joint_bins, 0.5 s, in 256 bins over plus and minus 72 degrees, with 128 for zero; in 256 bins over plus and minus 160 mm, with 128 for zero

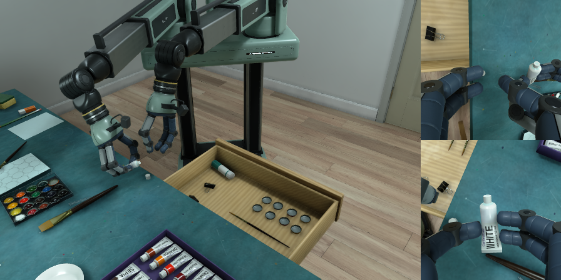R joints 19 86 203 28 -80 -2, 701 -274 196, 26 40 -88, 92 -36 11, 16, tips 0 -18 129, 12 14 131, -12 16 130. L joints -32 89 186 2 -65 167, 645 -211 222, 33 -25 -91, 65 -64 41, 18, tips 0 18 145, 12 -17 146, -12 -17 146. Torso joints 589. Camera 1404 -73 734, -83 1 -55, 5 100 -5

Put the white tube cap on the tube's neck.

146 121 127 153 123 83 2 128 128 128 128 128 128 128 128 128 124 123 147 125 123 124 38 128 128 128 128 128 128 128 128 128 128
